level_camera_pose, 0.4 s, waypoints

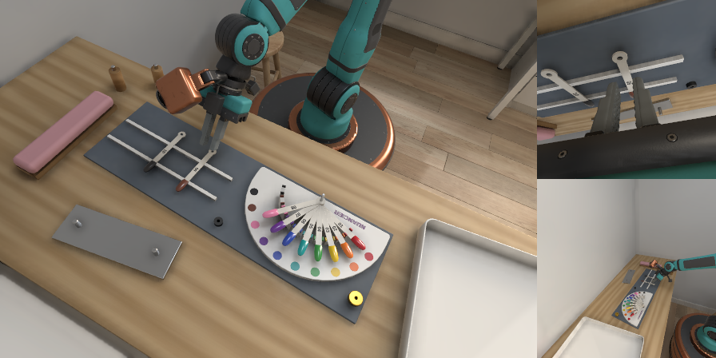R -86 595 479, -29 82 -49, 86 0 -52, 16. Camera 653, 6 84 54, 100 -7 0
R478649370471582451586500448016

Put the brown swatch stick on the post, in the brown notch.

R476656366471582452585500448016
